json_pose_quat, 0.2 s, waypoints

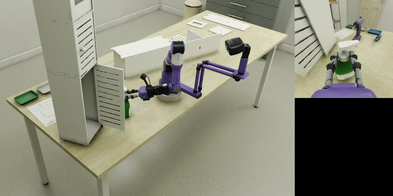R 295 -51 128, 62 -75 -24, -77 -64 0, 30. Camera 1178 879 1043, -61 -54 -59, -68 74 2
{"arm": {"position": [0.295, -0.051, 0.128], "rotation": [0.263, 0.712, -0.335, 0.558], "gripper": 0.030}}

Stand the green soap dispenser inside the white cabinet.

{"arm": {"rotation": [0.263, 0.713, -0.336, 0.557], "gripper": 0.020}}
